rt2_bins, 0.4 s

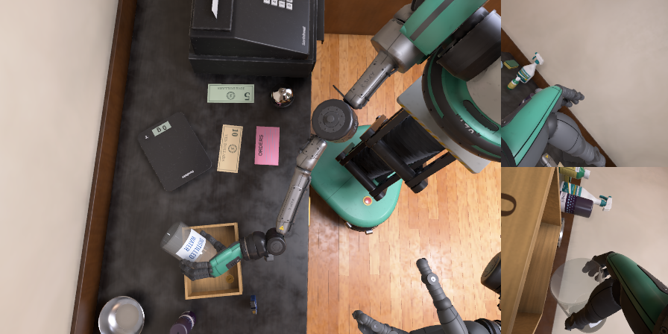R 751 -205 128, 43 -84 -33, 89 35 28, 82, tips 15 -6 125, 21 90 126, 4 91 125, -12 87 122, -28 84 109. L 499 59 517, -5 -100 -5, -100 4 1, 96, tips 15 12 123, 21 -106 124, 4 -106 125, -13 -107 122, -28 -104 102. Camera 586 -147 1005, -11 -14 -98, -74 67 -1

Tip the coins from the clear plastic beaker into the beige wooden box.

0 128 128 129 132 127 126 79 128 128 128 128 128 128 128 128 128 128 127 128 128 128 128 128 128 128 128 128 128 0 128 128 128 128 128 128 128 128 128 128 128 128 128 128 128
